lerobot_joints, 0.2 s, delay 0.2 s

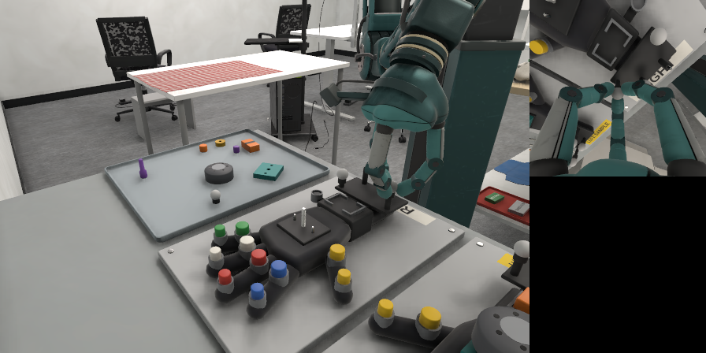R joints -95 13 110 -28 -92 -142, 94 401 87, 0 0 -100, -66 -76 0, 12, tips 0 -15 151, 12 7 151, -12 7 151. Torso joints 717. Base. Camera 211 845 332, 12 -88 -47, -99 -12 -3
{"j1.pos": -95.3, "j2.pos": 12.8, "j3.pos": 109.7, "j4.pos": -27.6, "j5.pos": -92.1, "j6.pos": -142.4, "grip.pos": 8, "thumb_x.pos": 0.0, "thumb_y.pos": -14.5, "thumb_z.pos": 151.2, "index_x.pos": 12.4, "index_y.pos": 7.2, "index_z.pos": 151.1, "middle_x.pos": -12.1, "middle_y.pos": 7.0, "middle_z.pos": 151.3, "t1.pos": 717.1, "forward.pos": 0.0, "left.pos": 0.0, "turn_left.pos": 0.0}

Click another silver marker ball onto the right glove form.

{"j1.pos": -95.3, "j2.pos": 12.7, "j3.pos": 109.5, "j4.pos": -27.6, "j5.pos": -91.9, "j6.pos": -142.3, "grip.pos": 7, "thumb_x.pos": 0.0, "thumb_y.pos": -15.5, "thumb_z.pos": 151.2, "index_x.pos": 13.5, "index_y.pos": 7.2, "index_z.pos": 151.4, "middle_x.pos": -13.0, "middle_y.pos": 6.9, "middle_z.pos": 151.3, "t1.pos": 716.9, "forward.pos": 0.0, "left.pos": 0.0, "turn_left.pos": 0.0}
